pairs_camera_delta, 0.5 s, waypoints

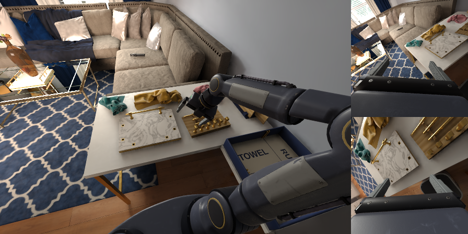R 67 -2 617, -38 43 82, 85 51 13, 110. L -551 84 326, 11 -38 92, 88 47 9, 110. Base. Head -19 47. Camera 669, 0 -68 -74

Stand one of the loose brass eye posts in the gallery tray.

R: position x=+44 y=-6 z=+63 rotation rx=+13.0 ry=-2.4 rz=-38.0 | L: position x=+0 y=+0 z=+0 rotation rx=+0.0 ry=-0.2 rz=+0.1 | base forward=+0 left=+0 turn_left=+0.0
